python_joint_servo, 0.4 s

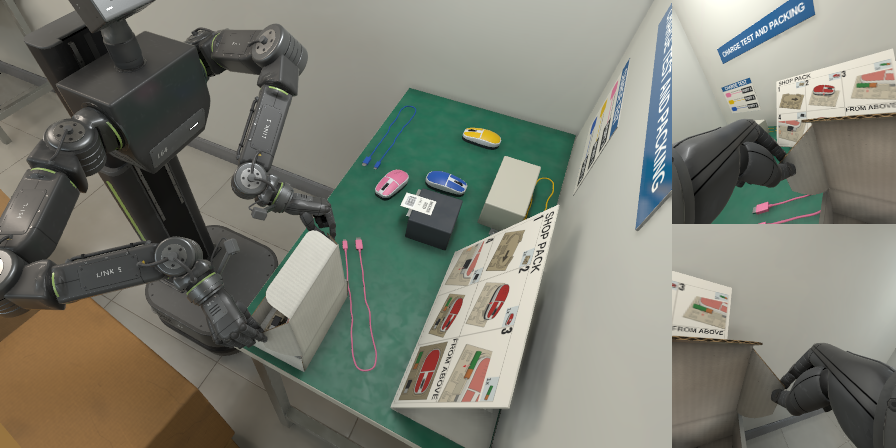R joints 74 70 -75 114 29 -65 103, 599 -333 969, 51 18 -84, 71 -64 30, 0, tips 14 34 104, 14 43 106, 5 38 53, -8 34 48, -18 33 44. L joints 113 -7 -120 86 56 -81 149, 598 -85 969, 52 -18 -84, -70 -65 -30, 0, tips 14 -37 104, 14 -46 105, 5 -37 53, -8 -34 48, -18 -35 43. Torso joints 644. Base. Camera 870 -538 1676, -30 55 -78, 88 48 -1
right.servo_j([1.290, 1.218, -1.305, 1.988, 0.506, -1.131, 1.804])
right.gripper.move(0.000)
right.move_thumb(0.014, 0.034, 0.104)
right.move_index(0.014, 0.043, 0.106)
right.move_middle(0.005, 0.038, 0.053)
right.move_ring(-0.008, 0.034, 0.048)
right.move_little(-0.018, 0.033, 0.044)
left.servo_j([1.965, -0.117, -2.091, 1.493, 0.986, -1.414, 2.599])
left.gripper.move(0.000)
left.move_thumb(0.014, -0.037, 0.104)
left.move_index(0.014, -0.046, 0.105)
left.move_middle(0.005, -0.037, 0.053)
left.move_ring(-0.008, -0.034, 0.048)
left.move_little(-0.018, -0.035, 0.043)
torso.move(0.644)
base.move(0.000, 0.000, 0.000)

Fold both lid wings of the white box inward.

right.servo_j([1.286, 1.223, -1.305, 1.998, 0.504, -1.119, 1.806])
right.move_thumb(0.016, 0.049, 0.097)
right.move_index(0.017, 0.025, 0.097)
right.move_middle(0.005, 0.037, 0.054)
right.move_little(-0.018, 0.034, 0.044)
left.servo_j([1.967, -0.120, -2.091, 1.497, 0.981, -1.411, 2.603])
left.gripper.move(0.001)
left.move_thumb(0.017, -0.052, 0.097)
left.move_index(0.017, -0.029, 0.097)
left.move_middle(0.005, -0.038, 0.052)
left.move_ring(-0.008, -0.035, 0.047)
left.move_little(-0.018, -0.034, 0.044)
